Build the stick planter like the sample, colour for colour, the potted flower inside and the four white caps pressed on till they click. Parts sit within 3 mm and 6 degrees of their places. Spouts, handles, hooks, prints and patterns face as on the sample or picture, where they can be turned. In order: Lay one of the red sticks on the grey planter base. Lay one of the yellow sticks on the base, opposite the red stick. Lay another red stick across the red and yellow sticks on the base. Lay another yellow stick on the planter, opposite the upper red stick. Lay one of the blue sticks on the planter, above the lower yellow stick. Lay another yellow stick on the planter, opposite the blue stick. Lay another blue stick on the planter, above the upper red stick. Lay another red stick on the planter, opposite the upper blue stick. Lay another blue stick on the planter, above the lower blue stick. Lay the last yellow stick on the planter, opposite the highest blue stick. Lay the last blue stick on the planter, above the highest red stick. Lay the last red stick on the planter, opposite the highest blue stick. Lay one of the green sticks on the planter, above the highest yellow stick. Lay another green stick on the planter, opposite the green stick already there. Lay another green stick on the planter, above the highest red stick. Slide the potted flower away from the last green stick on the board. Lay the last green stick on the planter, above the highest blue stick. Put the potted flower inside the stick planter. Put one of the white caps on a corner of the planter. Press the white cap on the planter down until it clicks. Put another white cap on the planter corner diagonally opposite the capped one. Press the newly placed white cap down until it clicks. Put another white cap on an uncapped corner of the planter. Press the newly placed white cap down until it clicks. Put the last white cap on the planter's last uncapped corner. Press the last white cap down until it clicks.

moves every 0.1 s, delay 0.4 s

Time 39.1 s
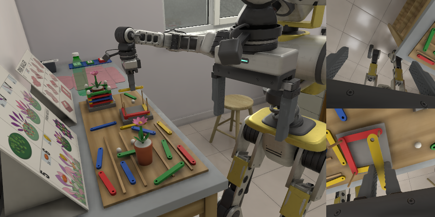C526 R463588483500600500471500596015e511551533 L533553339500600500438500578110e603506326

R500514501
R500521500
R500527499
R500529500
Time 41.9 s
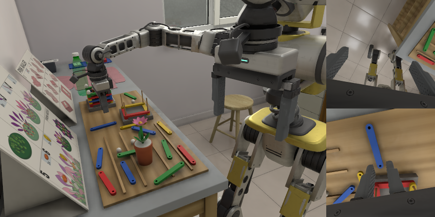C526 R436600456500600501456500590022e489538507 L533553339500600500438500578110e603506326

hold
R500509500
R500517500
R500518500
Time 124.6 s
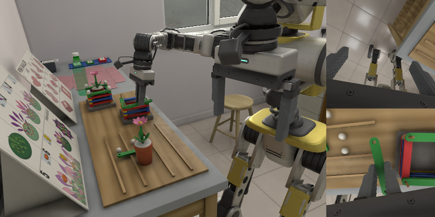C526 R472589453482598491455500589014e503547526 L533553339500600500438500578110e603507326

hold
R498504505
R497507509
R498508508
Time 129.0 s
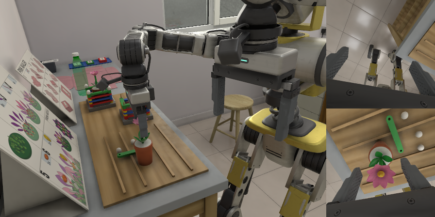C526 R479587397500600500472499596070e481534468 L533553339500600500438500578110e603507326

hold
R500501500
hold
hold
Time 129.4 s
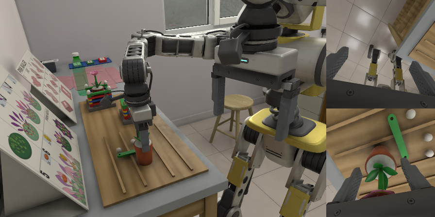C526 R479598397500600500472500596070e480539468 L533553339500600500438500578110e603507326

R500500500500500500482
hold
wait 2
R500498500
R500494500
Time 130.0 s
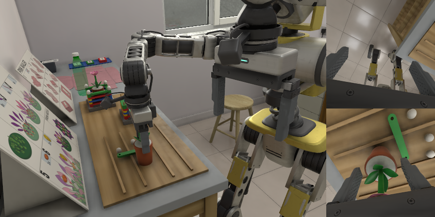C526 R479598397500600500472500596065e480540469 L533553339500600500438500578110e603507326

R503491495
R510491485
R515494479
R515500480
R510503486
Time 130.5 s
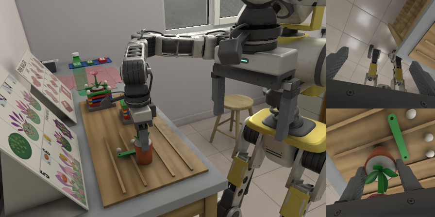C526 R479597397500600500472500596054e480539469 L533553339500600500438500578110e603507326

R505502494
hold
hold
hold
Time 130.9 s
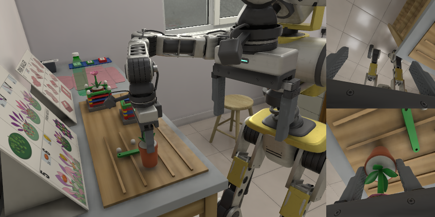C526 R484595389500600500472499596054e481538461 L533553339500600500438500578110e603507326

R500504500
R500507500
R500507500
R500504500
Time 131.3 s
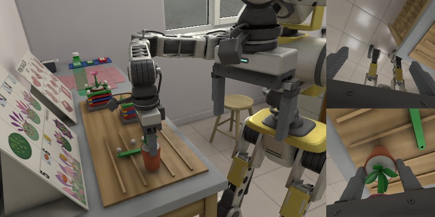C526 R485596388500600500472500596054e481539459 L533553339500600500438500578110e603507326

R500502500
hold
hold
R500501500500500500512
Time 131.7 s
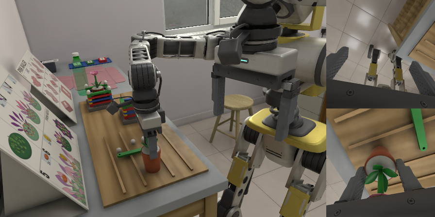C526 R485598388500600500472500596054e481540459 L533553339500600500438500578110e603507326

hold
hold
hold
R500490500
R500473500
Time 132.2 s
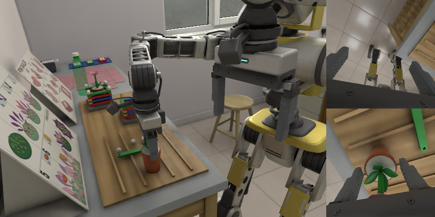C526 R485599388500600500472500596066e481540459 L533553339500600500438500578110e603507326

R499456501e503478503
R496445504500499500500e504474505
R486449515500497501500e503477515
R471465532499495503500
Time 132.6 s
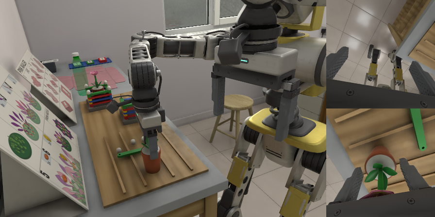C526 R485596388500600500472500596066e481539459 L533553339500600500438500578110e603507326

R464493539499493504500
R469523534499491504500
R479547522499491505500
R488560511499492505500
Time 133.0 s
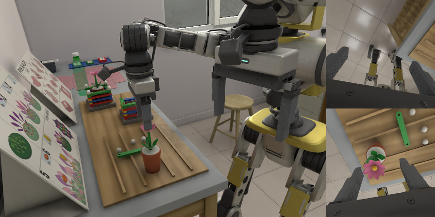C526 R481575392498600500469500595066e483530462 L533553339500600500438500578110e603507326

R495558505499494504500
R499548502499496502500
R500531500
R500514500
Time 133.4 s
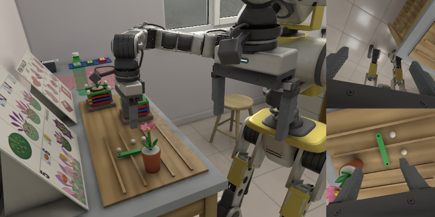C526 R470587405491600497457499590066e481534478 L533553339500600500438500578110e603507326

hold
hold
hold
R500499500500500500460
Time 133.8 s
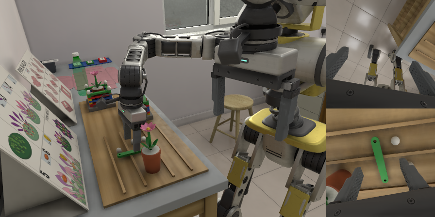C526 R469604406489599496453499588066e480543480 L533553339500600500438500578110e603507326

R500499500500500500460
R500500500500500500467
hold
R500502500
R500506500500500499500
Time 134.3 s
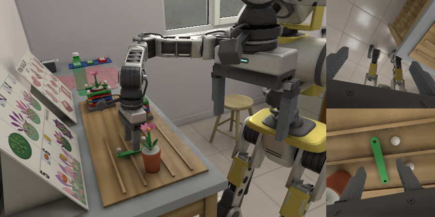C526 R469605406489599496453499588039e480543480 L533553339500600500438500578110e603507326

R501509499
R501511499500499499500
R500512500
R500512501
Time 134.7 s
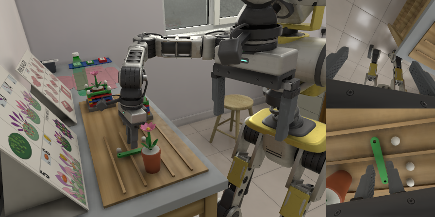C526 R469605406489599496453499588022e480544480 L533553339500600500438500578110e603507326

R500508500e500500499
R500504500
hold
hold
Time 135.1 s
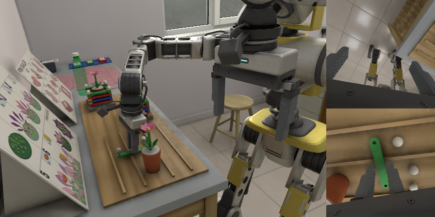C526 R469610406490599496452499588022e480546480 L533553339500600500438500578110e603507326

hold
R500500500500500500489
hold
hold
hold
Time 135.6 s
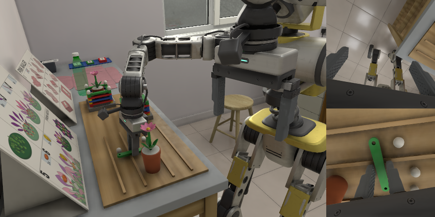C526 R469612406490599496452499588022e480546479 L533553339500600500438500578110e603507326

R500498500
R500494500
R499486509500501500500
R497476525501502499500
R495471540501503498500
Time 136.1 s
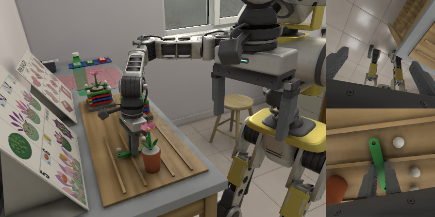C526 R469612406490599496452499588015e480546479 L533553339500600500438500578110e603507326

R493474551501504498500
R493477555501505497500
R493478557501506497500
R493478557501506497500
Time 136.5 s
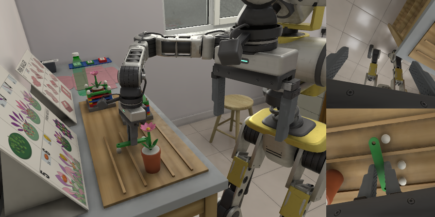C526 R468604413491600496454499589015e481544485 L533553339500600500438500578110e603507326

R493479557502505497500
R493479557502505497500
R493479557502505498500
R492482557501505498500
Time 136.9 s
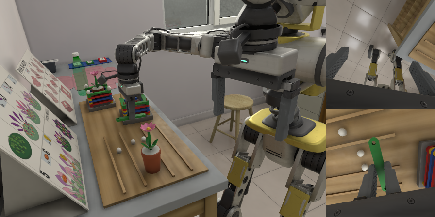C526 R466594437494600497461500592015e488543505 L533553339500600500438500578110e603507326

R492486558501505498500
R493496550501503498500
R495509535
R497514519
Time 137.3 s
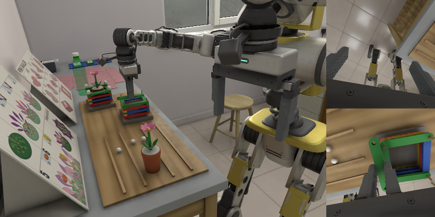C526 R464585462498600499468500595015e499545522 L533553339500600500438500578110e603507326

R499508508
hold
hold
hold
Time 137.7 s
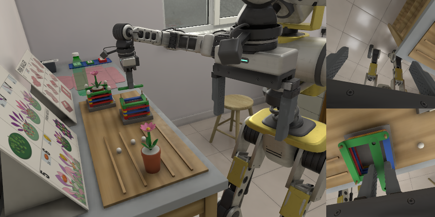C526 R462585481500600500471500596015e509549531 L533553339500600500438500578110e603507326

R498504505
R496507509
R497508507
R499508502
R500508500
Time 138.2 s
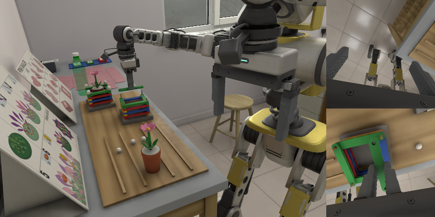C526 R462586482500600500471500596015e510549532 L533553339500600500438500578110e603507326

R500508500
R500511500e502504500
R500514500
R500509500
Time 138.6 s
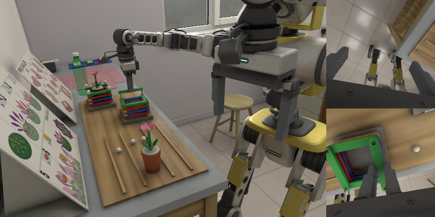C526 R461590484500600500471500596015e512550533 L533553339500600500438500578110e603507326

R500503500
hold
hold
R500500500500500500540
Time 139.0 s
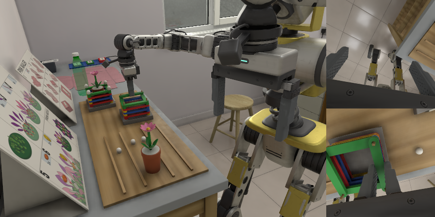C526 R461594484500600500471500596015e512551533 L533553339500600500438500578110e603507326

R500500500500500500540
R500500500500500500540
R500500500500500500520
hold
hold
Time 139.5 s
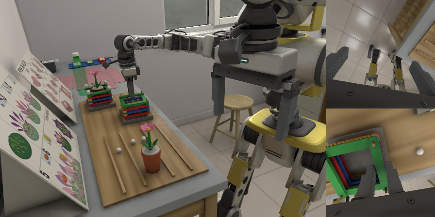C526 R461595484500600500471500596035e512551534 L533553339500600500438500578110e603507326

R501494496500499500500
R503484488500497500500
R507479473500493500500
R512482457500487500500
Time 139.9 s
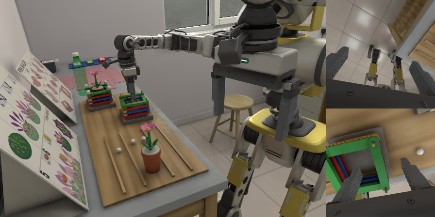C526 R461595484500600500471500596071e512551534 L533553339500600500438500578110e603507326

R515486447500482500500
R516488444500480500500e473485471
R516489444500479500500e473481467
R516489444500478500500e473481462
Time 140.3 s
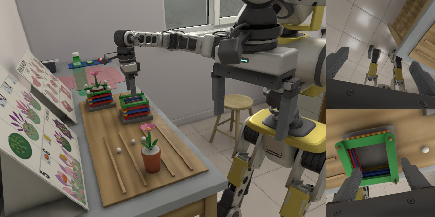C526 R463588476500600500464500593071e509550531 L533553339500600500438500578110e603507326

R516489443500477500500
R516490443499477500500
R516490444499477500500
R516489444500477499500
